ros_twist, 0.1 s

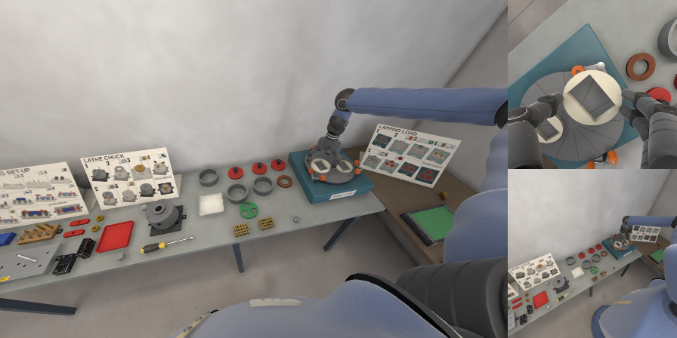R 714 -530 188, 1 0 -100, 62 79 1, 98, tips 0 -61 177, 15 59 178, -15 59 178. Base. Head -12 46. Camera 135 -27 847, 68 -14 -72, -21 -98 0

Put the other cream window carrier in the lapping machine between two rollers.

twist: {linear: {x: 0.033, y: -0.115, z: -0.035}, angular: {x: -0.02, y: 0.01, z: -0.26}}
gripper: {position: 0.083}
thumb: {thumb_x: 0.000, thumb_y: 0.000, thumb_z: 0.000}
index: {index_x: 0.000, index_y: 0.000, index_z: 0.000}
middle: {middle_x: 0.000, middle_y: 0.000, middle_z: 0.000}
cmd_vel: {linear: {x: 0.000, y: 0.000}, angular: {z: 0.00}}
head: {pan: 0.00, tilt: 0.00}
